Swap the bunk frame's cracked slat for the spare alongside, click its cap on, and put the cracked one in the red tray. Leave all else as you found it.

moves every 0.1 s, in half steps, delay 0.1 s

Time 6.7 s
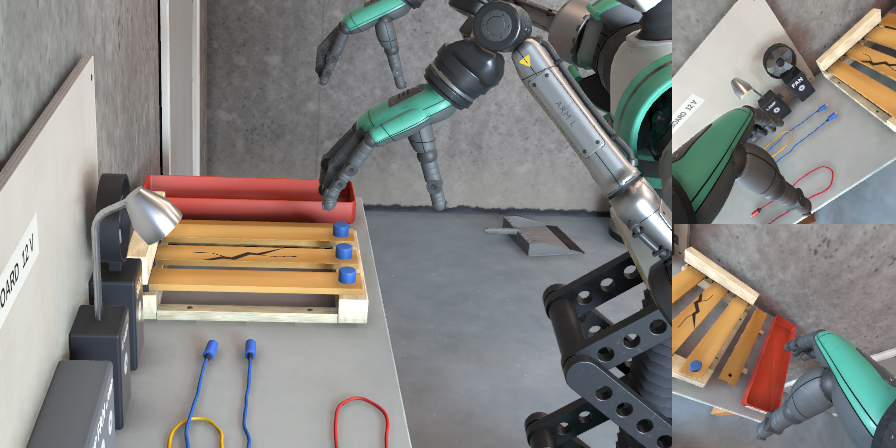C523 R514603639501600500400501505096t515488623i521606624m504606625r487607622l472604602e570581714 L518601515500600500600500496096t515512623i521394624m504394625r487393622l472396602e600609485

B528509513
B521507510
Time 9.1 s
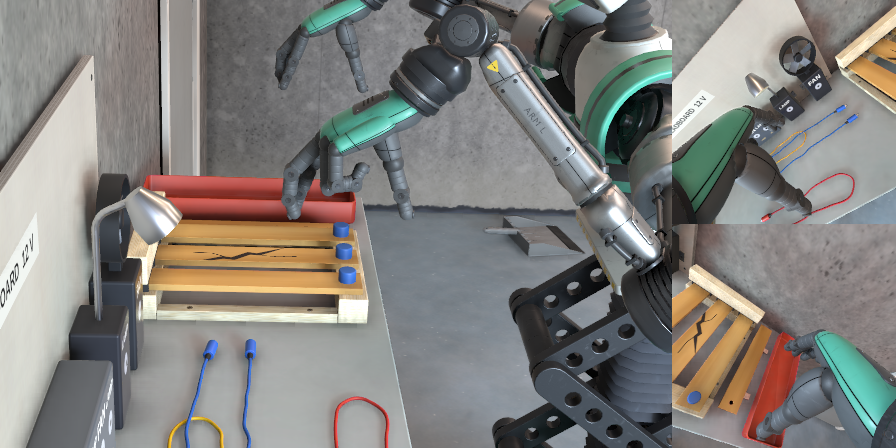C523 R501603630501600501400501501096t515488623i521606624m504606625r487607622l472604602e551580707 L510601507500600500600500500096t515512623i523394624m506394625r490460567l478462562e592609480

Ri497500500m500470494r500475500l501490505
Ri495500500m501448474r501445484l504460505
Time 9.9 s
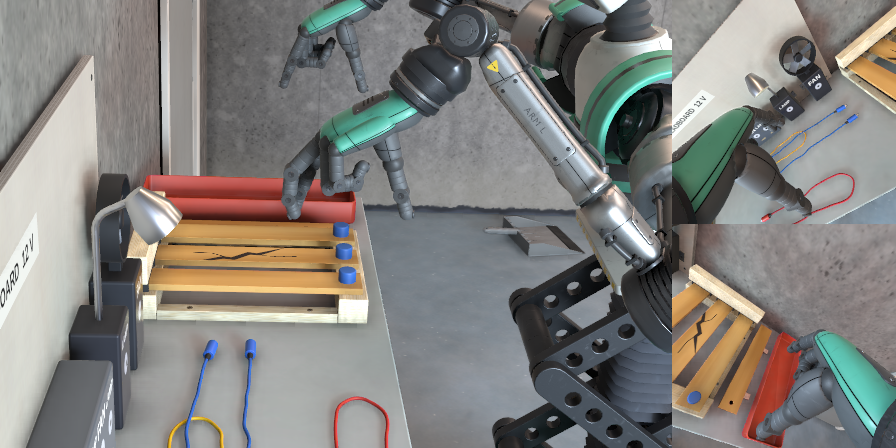C523 R501603630501600501400501501072t515488623i515605624m506543575r490540567l478538562e551580707 L510601507500600500600500500096t515512623i523394624m506394625r490460566l479461560e592609480

Rt500502501i500494502l501501497 Lt500498500i500505501m500502500
R497500492490510500500t500507502i500487502 L501502506500504500500t500493501i500510501m500507500
R491502483478520499500t500512501i500484501 L500504514500506500500t500488501i501514501m500512500
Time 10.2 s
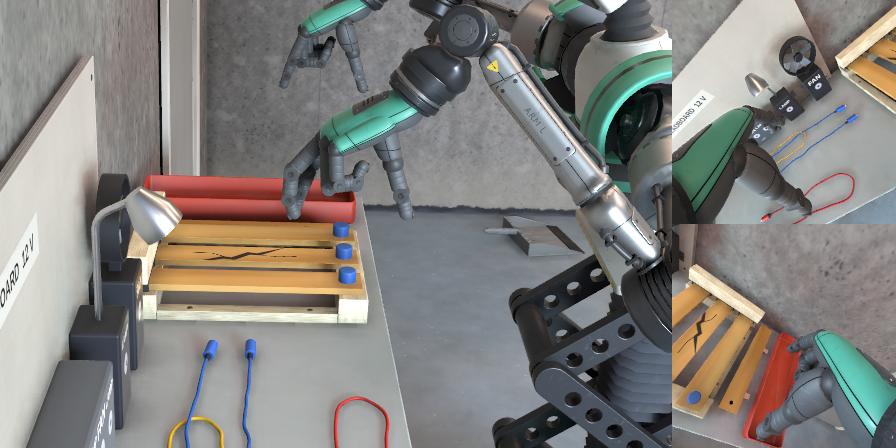C523 R501603630501600501400501501072t515488623i515605624m506544575r490540567l479538562e551580707 L510601507500600500600500500096t515512623i523395624m506394625r490460566l479461560e592609480

R486506476465532499500t500513501i500489500 L502508524500512500500t500486501i501512500m500512500
R482506472455540499500i500497500 L502512530500516500500t500488500i500511500m500512500
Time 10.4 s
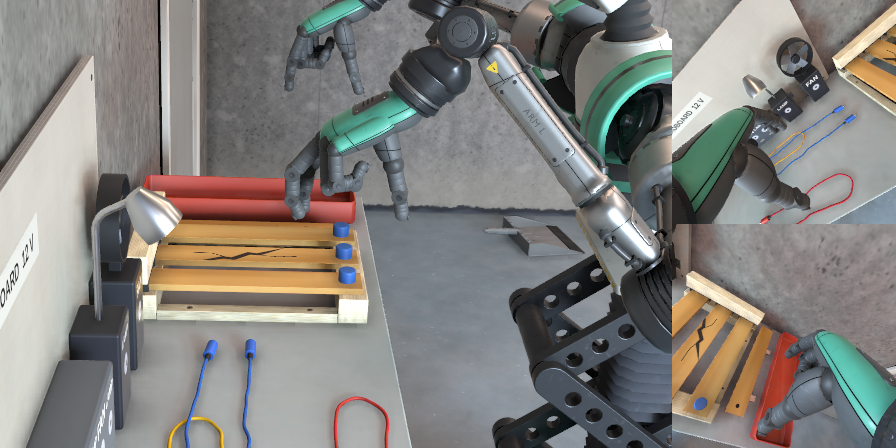C523 R500603628501600493400501508059t515494624i515592626m506544575r490540566l479539559e551581707 L510602508500600500600500497087t515505624i523405626m506401625r490460566l479461560e591609480

R479504471451544495500i500496500 L501514536500518500500t500489500i500511500m500512500
R479504471450546493500t500504498i500497500 L502514538500520500500t500488500i500512500m500512500
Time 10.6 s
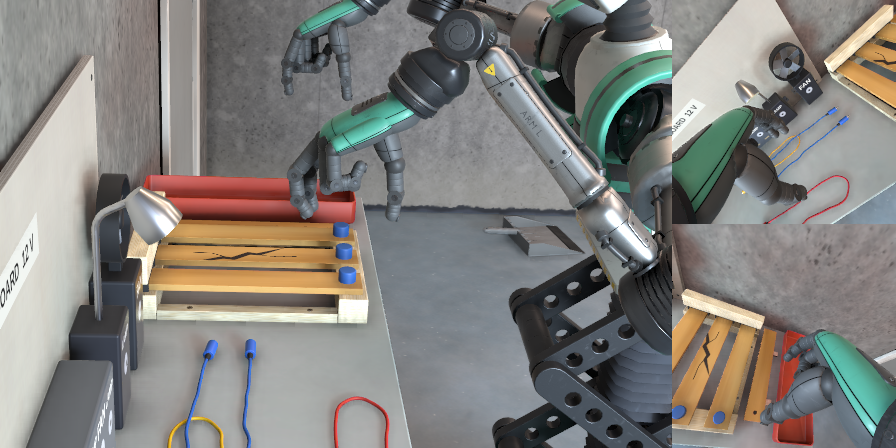C523 R498604625499597477403504523048t515503626i515589626m506544575r490540566l479539559e550583707 L510603511500600500600500491071t515496625i524412626m506409625r490460566l479461560e591610480

R477502471450546491500t500498500 L502514538502522500500t500487500i500511500m500512500
R477502471450544491500t500514500i501484499m500500498r500501499l500500499 L502516538502520500500t500489500i500505500m501511500
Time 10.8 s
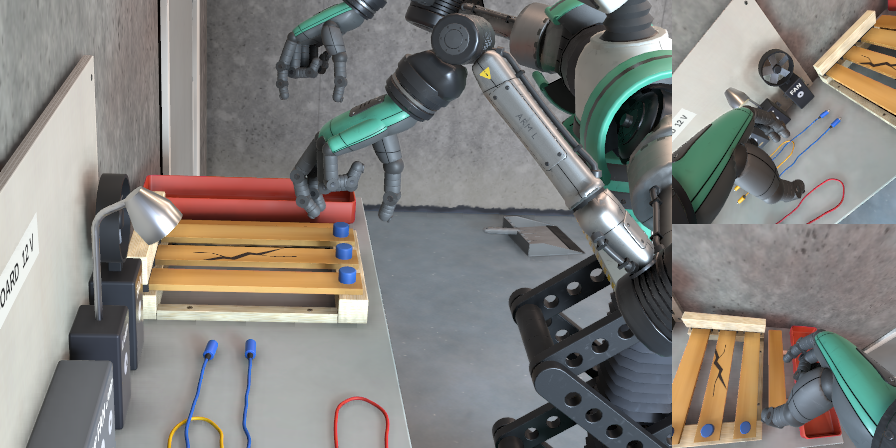C523 R496604621496592460408512537046t515504625i515586626m506544575r490540566l479539559e549586706 L510604515500600500599500484056t515490624i524420626m506417625r490460566l479461560e591610480

R478502475452544489500t500503500i500499500m500500499r500500501l500499500 L502516538500520500500t500497500i500504500m501505500
R479504479451546485500t500501499r500500501 L502514538500520500500t500498500m500504500
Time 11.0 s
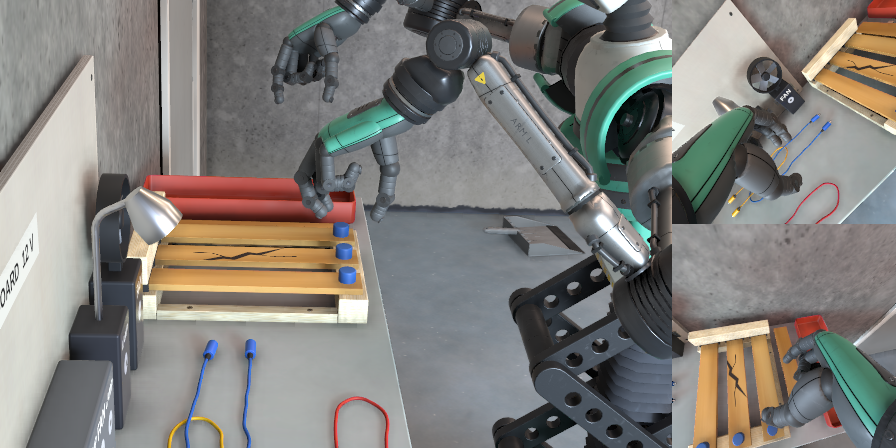C523 R493604617491583445416524549042t515506625i515582626m506544574r490540565l479539559e549588705 L510606519501600500597499477042t515482624i524426626m506424625r490460566l479461560e590611481

R477504481451546483500t500499499i499506500m500500501l500500501 L502514538500520500500i500503500l500499499
R477504481453546483500t500499500i500503500 L500514538502520500500t501486497i499508498m499508498r500499498l500500498
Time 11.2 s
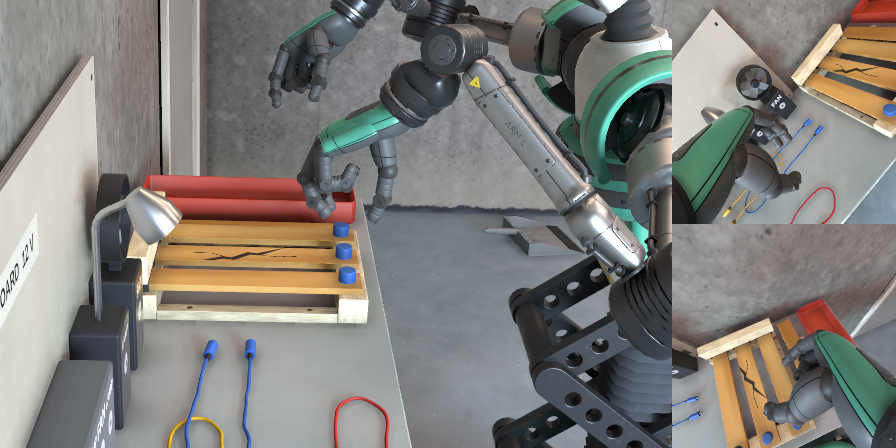C523 R491604614485573433427537557039t515509625i515582626m506544574r490540566l479539559e548591705 L510608523501600500595499469039t515481625i524427626m507426625r490460566l479461560e589612481

R477504481455544481500 L500514538502520500500t500498500i500501500m500501500r500499500l500500499
R477506483456544478500t500499500 L502514538500520502500i500498500
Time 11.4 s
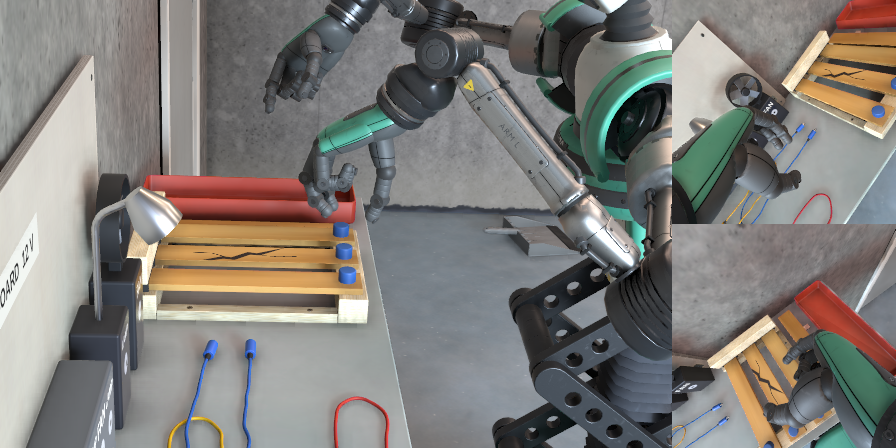C523 R488604612477561424440552561039t515509624i515584626m506544574r490540566l478539560e547594704 L510610528501600500593499462033t515477624i524430625m506429625r490460566l479461559e588612481

R478508487456546476500 L502514538500522502500r500500501l500500501
R480510489456546474500 L502514538502520500500
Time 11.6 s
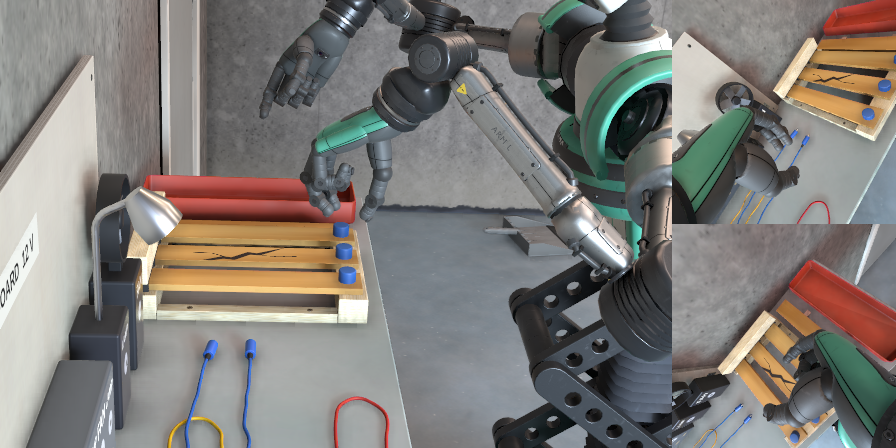C523 R485604610469551420455566560041t515509625i515585626m506544574r490540566l478539560e546596702 L510611532500600500589500455032t515476624i524430625m506430625r490460566l479461559e587613482

R480512489457544472500 L502514538502520500500
R480514489459544472500 L502514540500520500500
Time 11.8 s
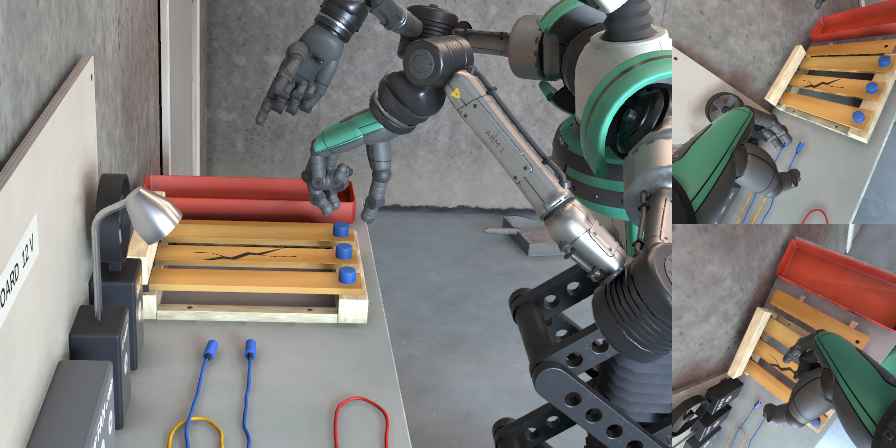C523 R483605608461543419467576556041t515509624i515585626m506544574r490540566l478539560e546599701 L510613535500600500587500450034t515478624i524428625m506429625r490460566l478461560e585614483

R480514491461546469500 L502514538500520500500
R482516491463546467500 L502514538500520500500
